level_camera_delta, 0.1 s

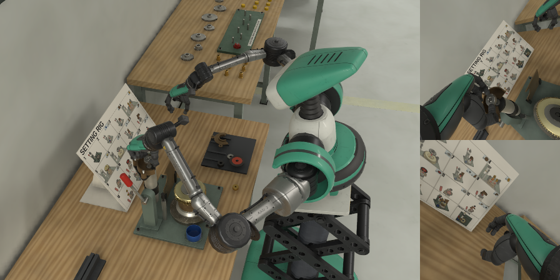R -120 1169 1468, 0 100 0, -96 0 26, 41, tips 15 19 124, 24 75 125, 7 75 125, -10 40 66, -22 39 60. L -192 1026 1027, 0 100 1, 73 0 -69, 13, tips 17 -27 107, 18 -65 108, 6 -45 63, -10 -43 56, -22 -42 51. Base. Camera 1321, 1 67 74, 100 -1 0

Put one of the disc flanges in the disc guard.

R500501500500500500499t499499500i500501500m500501500r500500500l500500500 L499509501500500500487t500497498i501506497m500500500r500500500l500500500 B500500500
